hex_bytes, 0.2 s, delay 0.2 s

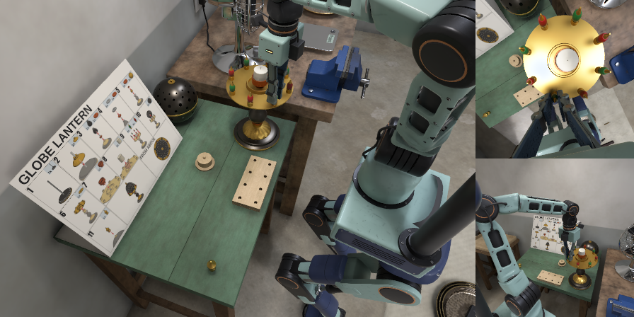R 94 562 644, 0 100 0, 58 0 81, 15. Camera 799, 0 79 61, 100 0 0

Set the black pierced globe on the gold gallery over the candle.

8047F97E5800800800C8E
